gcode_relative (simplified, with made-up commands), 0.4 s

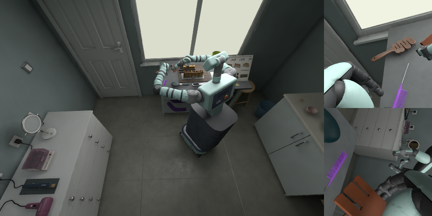R 644 24 940, 72 12 -69, -17 99 -1, 49, tips 12 8 105, 17 70 105, 4 71 105. L 606 160 940, -13 -32 -94, -99 -6 16, 13, tips 13 -21 104, 13 -56 105, 5 -37 63. Base. Camera -397 812 1996, 49 -28 -82, -54 -84 -4

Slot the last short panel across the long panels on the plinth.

T1 G91 G1 X-18.0 Y48.8 Z-11.0 A-4.3 B-13.4 C12.0 S34.9
T2 G91 G1 X31.4 Y-43.7 Z41.3 A5.4 B10.7 C11.6 S12.5
